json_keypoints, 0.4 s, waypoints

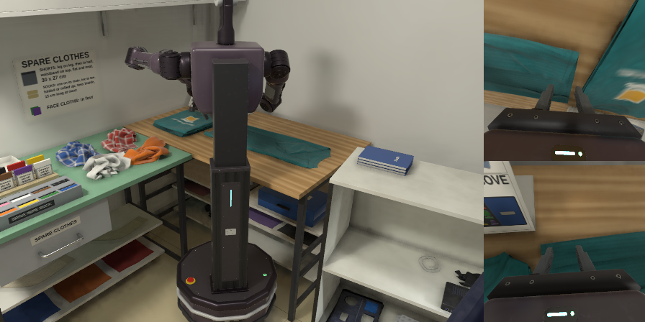R 623 -125 900, 25 -41 -88, -73 -67 11, 45. L 506 44 899, 27 -39 -88, 69 72 -11, 42. Base. Camera -1624 169 1661, 89 -13 -43, -13 -99 2
{"right": {"points": [593.1, -76.0, 1005.6, 646.6, -103.6, 896.8, 599.4, -147.2, 903.9]}, "left": {"points": [473.2, 90.9, 1004.8, 527.3, 66.2, 896.0, 484.5, 21.7, 902.6]}, "base": [0.0, 0.0, 0.000]}

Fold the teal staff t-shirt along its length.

{"right": {"points": [592.8, -75.4, 1005.8, 646.3, -102.9, 897.1, 599.1, -146.5, 904.2]}, "left": {"points": [477.4, 74.0, 1005.0, 530.9, 47.7, 896.3, 486.1, 4.5, 902.7]}, "base": [-2.2, 0.9, 0.034]}
